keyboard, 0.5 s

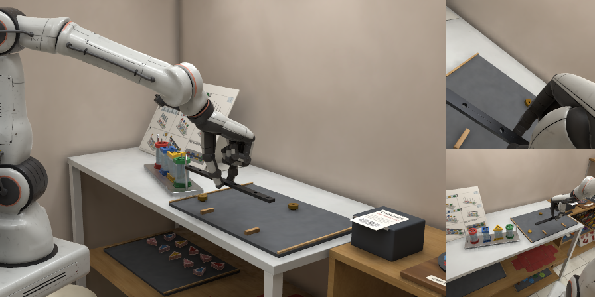R 9 431 1451, 4 100 3, 79 -6 61, 2, tips 21 47 176, 23 81 178, 9 61 94, -14 58 83, -30 58 75. Base. Camera 1350, 0 24 97, 100 0 0

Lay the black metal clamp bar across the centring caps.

> a37 r60 w83 e4 x2 middle 0 2 -3 ring 0 2 -1 little 0 1 -1
